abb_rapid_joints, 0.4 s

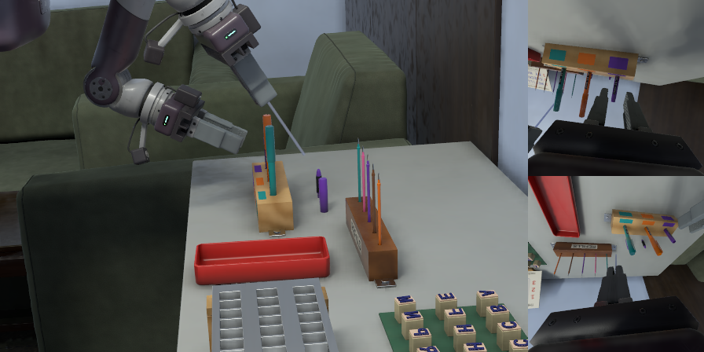R joints -7 23 43 117 -1 -32 1, 419 -145 206, 51 7 -86, -12 99 1, 3. L joints -22 60 63 80 0 -88 0, 413 44 91, 84 -35 -43, 38 93 -1, 30. Torso joints 825. Base. Camera 165 -1286 466, 20 93 -31, 97 -23 -6
T_ROB_R: MoveAbsJ [-6.6,22.6,42.6,116.6,-1.2,-32.5,1.2], vmax, fine, tool0;
T_ROB_R: g_MoveTo 2.6;
T_ROB_L: MoveAbsJ [-22.3,60.5,62.7,79.7,-0.2,-87.7,0.3], vmax, fine, tool0;
T_ROB_L: g_MoveTo 29.6;
Set_torso [824.9];
Set_base [0.0,0.0,0.0];

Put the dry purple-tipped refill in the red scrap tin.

T_ROB_R: MoveAbsJ [4.2,31.7,58.6,112.3,0.1,-65.0,0.0], vmax, fine, tool0;
T_ROB_R: g_MoveTo 0.0;
T_ROB_L: MoveAbsJ [-22.3,60.5,62.7,79.7,-0.1,-87.6,0.3], vmax, fine, tool0;
